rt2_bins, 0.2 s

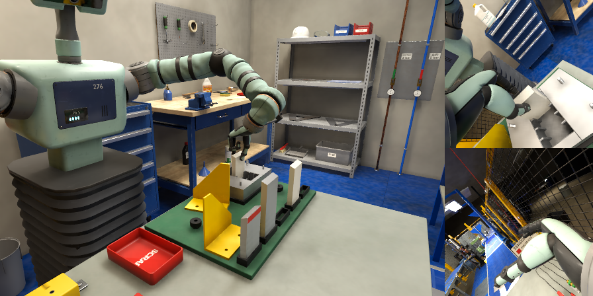R 387 -234 523, 82 57 -8, 57 -82 -2, 81, tips 13 -10 103, 18 89 104, 3 90 105. L 475 244 114, -1 0 -100, 100 -1 -1, 2, tips 13 -29 104, 13 -50 106, 5 -37 53. Base. Camera 880 -461 401, -53 80 -30, 83 55 0

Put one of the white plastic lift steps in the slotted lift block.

0 128 128 128 128 128 128 0 128 128 128 128 128 128 128 128 128 128 128 124 128 128 128 255 128 128 128 128 128 128 128 128 128 128 128 128
